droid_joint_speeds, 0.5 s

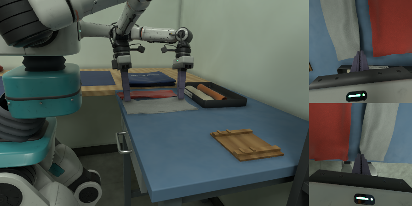R joints 114 -16 -111 94 -68 75 103, 310 78 844, 6 -21 -98, -5 -98 21, 2. L joints 88 19 -90 67 -80 83 -137, 544 65 843, -9 -20 -98, 6 98 -21, 2. Torso joints 290. Base. Camera 163 -715 1087, 30 90 -31, 95 -31 3

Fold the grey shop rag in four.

[0.00, -0.01, 0.01, -0.01, 0.01, 0.01, -0.01, 0.86, 0.00, 0.01, 0.01, 0.01, 0.00, 0.00, 0.00, 0.86, 0.000, 0.000, 0.000, 0.000]
